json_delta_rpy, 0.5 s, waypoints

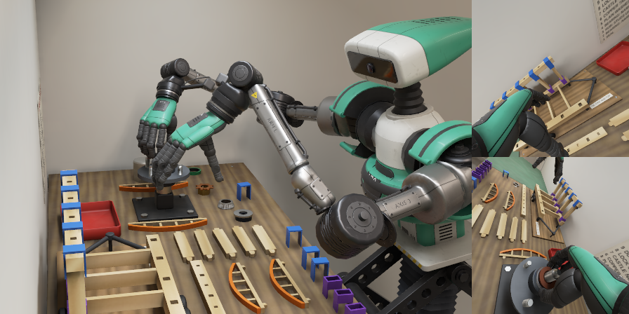R 566 -310 1012, 2 2 -100, 54 84 3, 42, tips 15 18 125, 21 75 126, 4 74 125, -12 71 122, -28 73 109. L 583 110 1095, 0 0 -100, -100 0 0, 96, tips 15 12 123, 21 -106 124, 4 -106 125, -13 -107 122, -28 -104 102. Base. Camera 819 1328 1541, -25 -92 -31, -97 25 2

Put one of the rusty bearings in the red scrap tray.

{"right": {"position": {"x": 0.3, "y": 0.1, "z": 2.8}, "rotation": {"roll": 0.0, "pitch": 0.1, "yaw": 0.0}, "grip": 0.24, "thumb": {"thumb_x": 0.2, "thumb_y": 14.7, "thumb_z": -2.3}, "index": {"index_x": -0.4, "index_y": -10.0, "index_z": -1.4}, "middle": {"middle_x": -0.2, "middle_y": -6.3, "middle_z": -1.0}, "ring": {"ring_x": 0.0, "ring_y": -3.6, "ring_z": 0.0}, "little": {"little_x": 0.0, "little_y": -3.2, "little_z": 0.1}}, "left": {"position": {"x": 0.2, "y": -0.1, "z": -0.1}}, "base": {"forward": -0.2, "left": 0.1, "turn_left": 0.0}}
